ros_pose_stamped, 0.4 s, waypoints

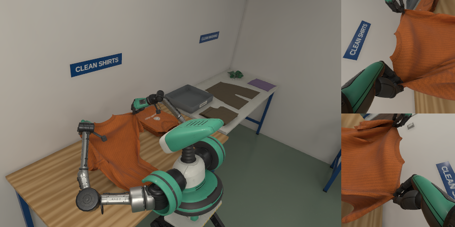R 633 -177 1104, 50 -12 -86, 48 86 16, 0, tips 15 43 125, 20 55 126, 4 43 123, -12 47 122, -28 49 110. L 629 214 1107, 50 14 -86, -50 85 -15, 0, tips 14 -38 125, 20 -52 126, 4 -50 126, -12 -47 122, -27 -49 110. Base. Camera -367 821 1964, 50 -70 -51, -77 -63 11
right_pose: {position: {x: 0.6325, y: -0.1771, z: 1.1040}, orientation: {x: 0.260, y: 0.928, z: 0.010, w: 0.267}}
right_gripper: {position: 0.0000}
right_thumb: {thumb_x: 0.0151, thumb_y: 0.0429, thumb_z: 0.1248}
right_index: {index_x: 0.0205, index_y: 0.0550, index_z: 0.1264}
right_middle: {middle_x: 0.0039, middle_y: 0.0428, middle_z: 0.1229}
right_ring: {ring_x: -0.0122, ring_y: 0.0465, ring_z: 0.1215}
right_little: {little_x: -0.0277, little_y: 0.0493, little_z: 0.1095}
left_pose: {position: {x: 0.6292, y: 0.2142, z: 1.1070}, orientation: {x: -0.270, y: 0.925, z: -0.003, w: 0.267}}
left_gripper: {position: 0.0000}
left_thumb: {thumb_x: 0.0144, thumb_y: -0.0383, thumb_z: 0.1253}
left_index: {index_x: 0.0199, index_y: -0.0519, index_z: 0.1260}
left_middle: {middle_x: 0.0039, middle_y: -0.0500, middle_z: 0.1264}
left_ring: {ring_x: -0.0121, ring_y: -0.0466, ring_z: 0.1216}
left_little: {little_x: -0.0272, little_y: -0.0486, little_z: 0.1095}
base: {forward: 0.0000, left: 0.0000, turn_left: 0.000}

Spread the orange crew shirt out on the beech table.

right_pose: {position: {x: 0.6044, y: -0.1848, z: 1.1670}, orientation: {x: 0.269, y: 0.917, z: 0.019, w: 0.295}}
right_gripper: {position: 0.0002}
right_thumb: {thumb_x: 0.0190, thumb_y: 0.0756, thumb_z: 0.1079}
right_index: {index_x: 0.0195, index_y: 0.0344, index_z: 0.1171}
right_middle: {middle_x: 0.0049, middle_y: 0.0384, middle_z: 0.1201}
right_little: {little_x: -0.0276, little_y: 0.0492, little_z: 0.1095}
left_pose: {position: {x: 0.6014, y: 0.2184, z: 1.1711}, orientation: {x: -0.282, y: 0.913, z: -0.012, w: 0.296}}
left_thumb: {thumb_x: 0.0189, thumb_y: -0.0730, thumb_z: 0.1086}
left_index: {index_x: 0.0194, index_y: -0.0314, index_z: 0.1173}
left_middle: {middle_x: 0.0049, middle_y: -0.0393, middle_z: 0.1208}
left_ring: {ring_x: -0.0121, ring_y: -0.0465, ring_z: 0.1216}
left_little: {little_x: -0.0271, little_y: -0.0486, little_z: 0.1095}
base: {forward: 0.0001, left: 0.0001, turn_left: 0.000}
